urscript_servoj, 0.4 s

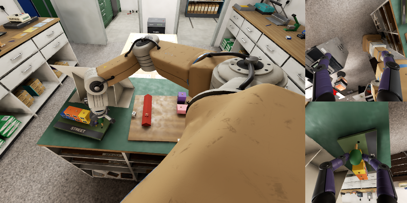R joints 79 27 -103 86 -59 -27 55, 492 -216 100, 37 0 -93, -1 100 -1, 26, tips 0 -23 145, 0 20 146. L joints 150 0 146 46 -44 114 -161, 383 427 629, 0 0 -100, 0 -100 0, 126, tips 0 75 146, 0 -74 147. Torso joints 658. Base. Head -56 49. Camera 61 -64 665, 37 -55 -75, -83 -56 0
servoj([1.3835, 0.4651, -1.7935, 1.4979, -1.0325, -0.4735, 0.9514]) # right
rq_move(203) # right
set_thumb([0.000, -0.023, 0.145]) # right
set_index([0.000, 0.020, 0.146]) # right
servoj([2.6121, 0.0019, 2.5433, 0.7956, -0.7636, 1.9980, -2.8183]) # left
rq_move(0) # left
set_thumb([0.000, 0.075, 0.146]) # left
set_index([0.000, -0.074, 0.147]) # left
set_torso([0.658])
set_base([0.000, 0.000, 0.0000])
set_head([-0.9742, 0.8478])

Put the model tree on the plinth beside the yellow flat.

servoj([1.3677, 0.4173, -1.7875, 1.4495, -1.0339, -0.4776, 0.9663]) # right
rq_move(233) # right
set_thumb([0.000, -0.007, 0.140]) # right
set_index([0.000, -0.002, 0.138]) # right
set_base([0.000, 0.000, 0.0005])
